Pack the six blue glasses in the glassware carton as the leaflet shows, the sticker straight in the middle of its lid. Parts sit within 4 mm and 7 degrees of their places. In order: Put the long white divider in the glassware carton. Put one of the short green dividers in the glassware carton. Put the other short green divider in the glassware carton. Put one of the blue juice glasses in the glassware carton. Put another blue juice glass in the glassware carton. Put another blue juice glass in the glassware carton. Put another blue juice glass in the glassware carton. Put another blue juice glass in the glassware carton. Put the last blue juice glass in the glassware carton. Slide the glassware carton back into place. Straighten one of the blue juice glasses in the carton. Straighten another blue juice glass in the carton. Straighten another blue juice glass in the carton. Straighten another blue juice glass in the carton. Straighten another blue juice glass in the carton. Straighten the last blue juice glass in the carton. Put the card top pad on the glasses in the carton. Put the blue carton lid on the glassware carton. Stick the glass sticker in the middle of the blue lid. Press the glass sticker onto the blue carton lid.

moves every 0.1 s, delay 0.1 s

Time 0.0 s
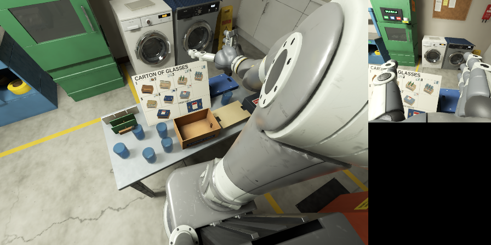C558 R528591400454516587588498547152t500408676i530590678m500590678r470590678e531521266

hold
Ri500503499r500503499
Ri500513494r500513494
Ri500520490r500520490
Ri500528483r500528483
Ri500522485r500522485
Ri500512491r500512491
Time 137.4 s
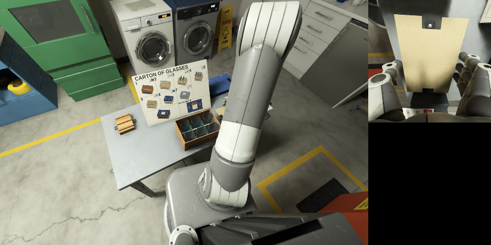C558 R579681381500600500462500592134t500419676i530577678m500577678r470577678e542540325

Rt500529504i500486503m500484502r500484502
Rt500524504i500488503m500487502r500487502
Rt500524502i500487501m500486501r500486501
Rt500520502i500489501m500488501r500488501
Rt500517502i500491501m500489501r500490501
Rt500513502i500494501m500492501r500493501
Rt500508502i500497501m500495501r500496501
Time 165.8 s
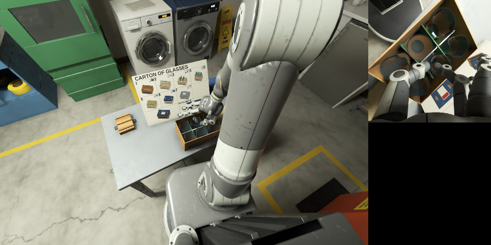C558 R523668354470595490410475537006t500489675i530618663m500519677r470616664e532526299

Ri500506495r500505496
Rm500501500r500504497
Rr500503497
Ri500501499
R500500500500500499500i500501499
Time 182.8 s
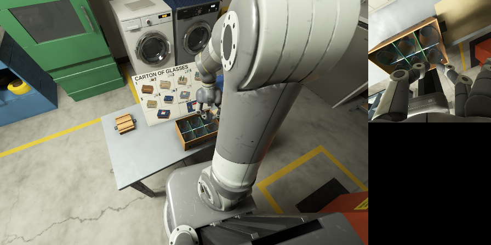C558 R532652352514597481599486501014t500489675i530627655m500526678r470627655e525523288

R498500506499471498500
R497501506499471498500
R497502506498471498500
R498502505497472497500
R498504505497472496500
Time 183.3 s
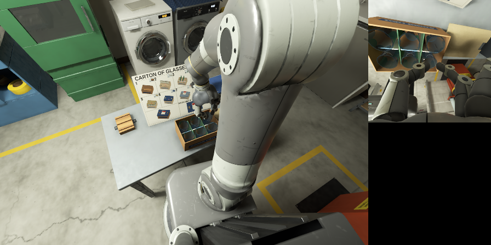C558 R530652355526596489583484554014t500489675i530627655m500526678r470627655e524523287

R498505505497472496500
R498505504496472496500
R498505503495472495500
R499504502496479496500
R499502501498490498500
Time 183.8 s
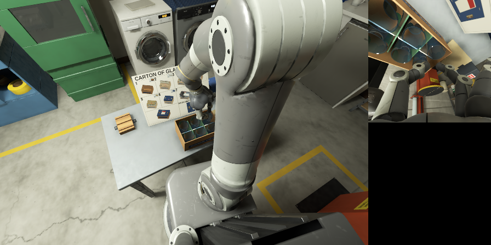C558 R530655358537593499543485589014t500489675i530627655m500526678r470627655e522523288

hold
R500500500
hold
R500506500t500492501i500498502m500495500r500498502
R501516500
R501520500m500495500
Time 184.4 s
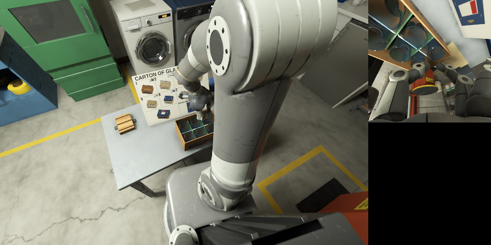C558 R529656358537593499538485591014t500488675i530627655m500526678r470627655e521524290

R501517499500500501500m500494500
R500513499t500499499m500498499
R500510500t500504498i500498502m500493497r500498502
R500509500t500499500i500499500m500498500r500499500
R500509500
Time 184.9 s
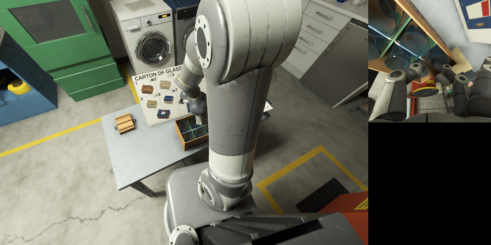C558 R530665358537593499538486591012t500482675i530625657m500518677r470625657e518526296

R500507500i500502498r500502498
Ri500503497r500503497
Ri500503497r500503497
Ri500505496r500505496
Ri500503497r500503497
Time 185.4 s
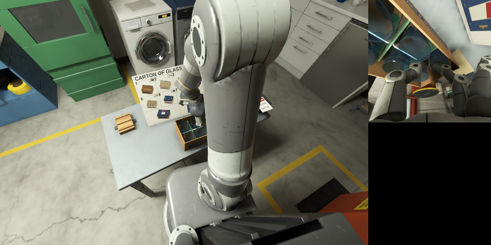C558 R530668358537593499538485591013t500481676i530621661m500517678r470620661e517527298

Rt500505500i500504496m500495500r500505496
Ri500503497
Rt500505500m500495500
Rt500505500m500495500
Rt500505500m500495500
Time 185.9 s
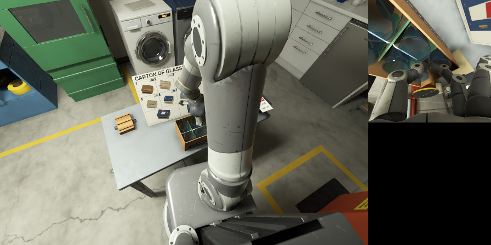C558 R530668358537593499538485591002t500486676i530620661m500512678r470623659e517527298

Rt500505500m500495500
Rt500506497i500503497m500490495r500501499
Rt500512494i500499500m500480489r500497502
Rt500517490i500495504m500471483r500493506
Ri500494505m500473485r500491507
Rt500517491i500495504m500472485r500493505
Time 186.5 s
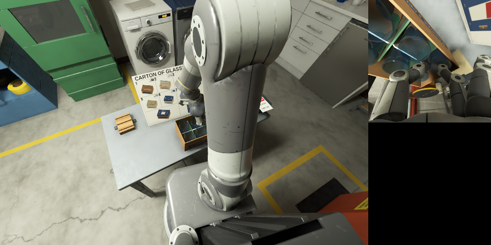C558 R530668358537593499538485591000t500489675i530614666m500509678r470616664e517527298

Rt500517492i500496502r500494504
R500500500503500499500i500497502r500494504
R500500499508500496500i500498501r500494504
R500499499509500496500i500494503r500494503
R500498500
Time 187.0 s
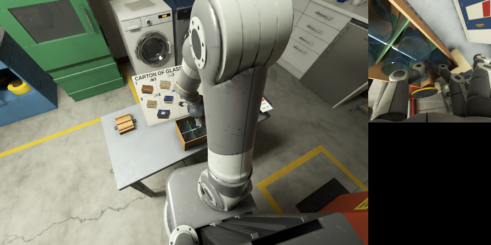C558 R530668358540591506538478590000t500489675i530609670m500509678r470606671e517526296

R500497499i500494503r500497502
R499498498i500494503r500495503
R498499498i500493503
R498500498r500498501
R498501498i500495502r500499500
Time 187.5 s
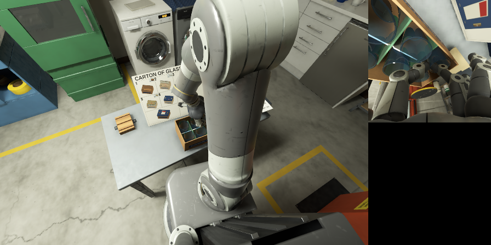C558 R529667357540591508538475589000t500489675i530598675m500509678r470599675e517525294

R499502498
R500502499
R500501500r500498501
hold
hold
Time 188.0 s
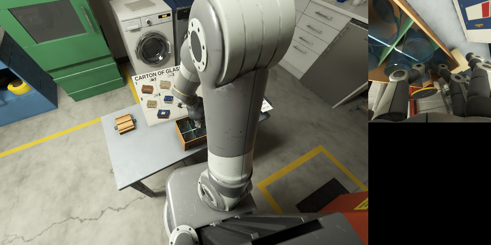C558 R529668357540591508538475589000t500489675i530594676m500509678r470598675e516526294

Rt500501500i500512494m500505499r500511494
Rt500501500
Rt500501500i500511494m500505499r500511493
Ri500511493m500505499r500511493
Ri500511493m500505499r500511492
Rt500499500i500511493m500506500r500511492
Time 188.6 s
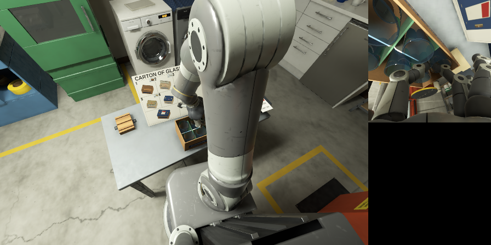C558 R529668357540591508538475589003t500490675i530608669m500515677r470610668e516526294

Ri500510492m500508501r500504497
Ri500510492r500504497
Ri500508493m500504501r500504497
Rt500501500r500504497
Rr500504496
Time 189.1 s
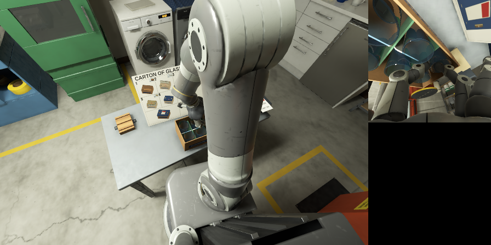C558 R529668357541591508538475589013t500488675i530625657m500524677r470620661e516526294

Ri500504496r500504496
R500500500499500500500i500504496
R501498500495500502500r500504496
R501495501491500504500i500503497
R500490501493500503500
